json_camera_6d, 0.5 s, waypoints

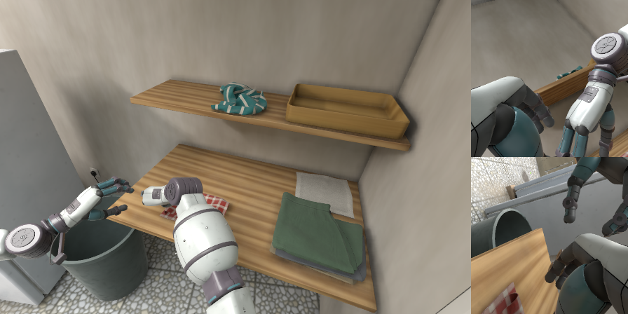R -279 167 862, -5 25 97, -100 -8 -3, 55, tips 21 20 153, 30 96 154, 6 96 154. L -379 142 757, 56 4 82, -34 92 19, 49, tips 21 -23 153, 30 -93 154, 6 -93 154. Base. Camera 1504, 2 -82 -57
{"right": {"position": [-0.279, 0.167, 0.862], "rotation": [-0.072, 0.964, -0.257, -0.996, -0.083, -0.033], "gripper": 0.055, "thumb": [0.021, 0.020, 0.153], "index": [0.030, 0.096, 0.154], "middle": [0.006, 0.096, 0.154]}, "left": {"position": [-0.379, 0.142, 0.757], "rotation": [0.751, 0.388, -0.534, -0.343, 0.920, 0.188], "gripper": 0.049, "thumb": [0.021, -0.023, 0.153], "index": [0.030, -0.093, 0.154], "middle": [0.006, -0.093, 0.154]}, "base": [0.000, 0.000, 0.000]}

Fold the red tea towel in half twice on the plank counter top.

{"right": {"position": [-0.255, 0.152, 0.845], "rotation": [-0.342, 0.779, -0.525, -0.934, -0.345, 0.095], "gripper": 0.065, "thumb": [0.022, 0.015, 0.153], "index": [0.029, 0.101, 0.154], "middle": [0.006, 0.101, 0.154]}, "left": {"position": [-0.379, 0.142, 0.758], "rotation": [0.751, 0.388, -0.534, -0.343, 0.921, 0.188], "gripper": 0.049, "thumb": [0.021, -0.023, 0.154], "index": [0.030, -0.093, 0.154], "middle": [0.006, -0.093, 0.154]}, "base": [0.000, 0.000, 0.000]}
